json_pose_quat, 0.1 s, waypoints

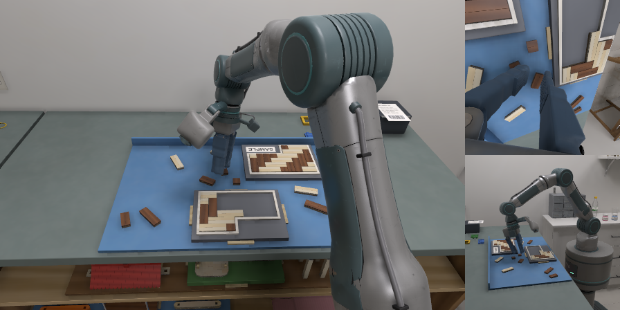R 570 69 61, -23 19 -96, -73 61 29, 25. Base. Camera -37 245 597, 75 -26 -61, -30 -95 4
{"arm": {"position": [0.570, 0.069, 0.061], "rotation": [0.063, 0.419, -0.896, -0.135], "gripper": 0.025}, "base": [0.000, 0.000, 0.000]}

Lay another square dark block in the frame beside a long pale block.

{"arm": {"position": [0.586, 0.053, 0.061], "rotation": [0.087, 0.535, -0.830, -0.131]}, "base": [0.000, -0.001, 0.000]}
